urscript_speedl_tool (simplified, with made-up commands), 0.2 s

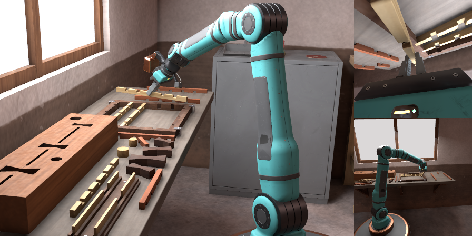R -108 470 2049, -56 77 32, -50 0 -87, 13. Camera 546, 0 28 96, 100 -1 0

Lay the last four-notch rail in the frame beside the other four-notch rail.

speedl(in_tool([0.051, 0.102, -0.046, 0.56, 0.02, 0.67]), a=5)
rq_move(255)
